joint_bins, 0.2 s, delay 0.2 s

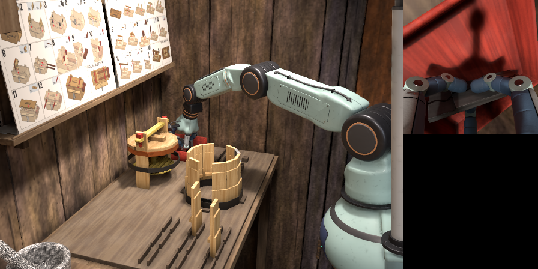R joints 31 68 40 6 44 26, 650 -408 37, 31 -18 -93, 45 -84 31, 12, tips 0 -15 131, 10 3 130, -15 8 133. Torso joints 274. Base. Camera 52 1042 675, 31 -88 -35, -94 -33 0

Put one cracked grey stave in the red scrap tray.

128 127 128 128 129 128 0 128 128 128 130 126 128 125 129 130 128 128 128 128
